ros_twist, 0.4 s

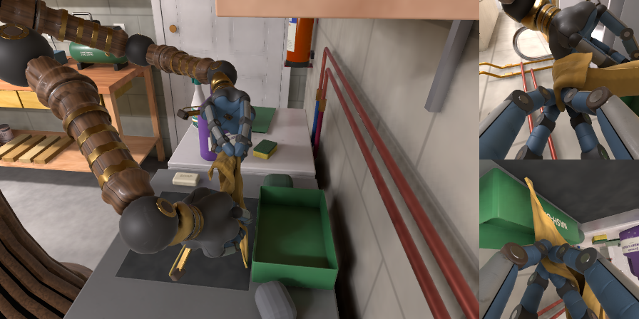R 869 37 133, 25 76 -60, -43 64 64, 10, tips 0 -27 185, 6 -12 178, -12 3 174, -15 -8 182. L 858 76 290, 36 -89 -29, -66 -3 -75, 2, tips 0 14 180, 12 -2 180, 0 -8 180, -13 11 182. Base. Camera 1006 -459 610, -21 82 -52, 97 25 0

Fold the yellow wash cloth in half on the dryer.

right_twist: {linear: {x: 0.000, y: 0.000, z: 0.000}, angular: {x: 0.00, y: 0.00, z: 0.00}}
right_gripper: {position: 0.001}
right_thumb: {thumb_x: 0.000, thumb_y: 0.000, thumb_z: 0.000}
right_index: {index_x: 0.000, index_y: 0.000, index_z: 0.000}
right_middle: {middle_x: 0.000, middle_y: 0.000, middle_z: 0.000}
right_ring: {ring_x: 0.000, ring_y: 0.000, ring_z: 0.000}
left_twist: {linear: {x: -0.002, y: 0.000, z: 0.005}, angular: {x: 0.00, y: 0.00, z: 0.00}}
left_gripper: {position: 0.000}
left_thumb: {thumb_x: 0.000, thumb_y: 0.000, thumb_z: 0.000}
left_index: {index_x: 0.000, index_y: 0.000, index_z: 0.000}
left_middle: {middle_x: 0.000, middle_y: 0.000, middle_z: 0.000}
left_ring: {ring_x: 0.000, ring_y: 0.000, ring_z: 0.000}
cmd_vel: {linear: {x: 0.000, y: 0.000}, angular: {z: 0.000}}
